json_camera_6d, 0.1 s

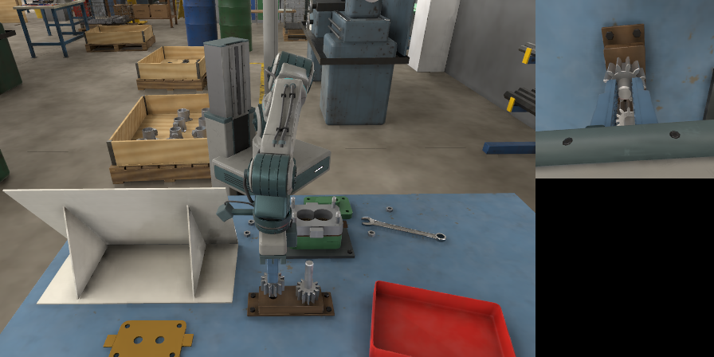R 10 187 745, 1 86 50, 0 -50 86, 15. Base. Camera 635, -1 -86 -51
{"arm": {"position": [0.010, 0.187, 0.745], "rotation": [-1.000, 0.009, 0.004, -0.001, -0.504, 0.863], "gripper": 0.015}, "base": [0.000, 0.000, 0.000]}

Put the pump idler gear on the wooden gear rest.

{"arm": {"position": [0.010, 0.192, 0.748], "rotation": [-1.000, 0.004, 0.001, -0.001, -0.500, 0.866], "gripper": 0.000}, "base": [0.000, 0.000, 0.000]}
